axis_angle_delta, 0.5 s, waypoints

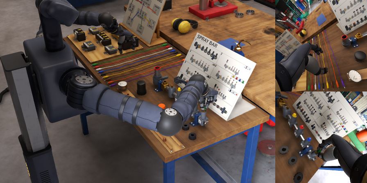R 618 -217 976, 4 2 -100, 86 50 4, 5, tips 15 36 125, 24 56 126, 6 56 126, -10 41 61, -21 40 55. L 496 327 1062, 0 0 -100, -98 -18 0, 60, tips 15 -9 124, 24 -84 125, 6 -85 126, -10 -40 66, -21 -39 60. Base. Camera -232 -1348 1985, 35 76 -55, 89 -45 -5

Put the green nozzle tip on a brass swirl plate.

right position: -0.1 0.0 -1.2; gripper: 0.2; thumb: 0.0 0.1 0.0; index: 0.0 -0.1 0.0; middle: 0.0 -0.1 0.0; ring: 0.0 -0.1 0.1; little: 0.0 0.0 0.0
left position: 0.0 0.0 0.0; gripper: 6.0; thumb: 0.0 0.0 0.0; index: 0.0 0.0 0.0; middle: 0.0 0.0 0.0; ring: 0.0 0.0 0.0; little: -0.1 0.0 -0.1
base: 0.0 0.0 0.0
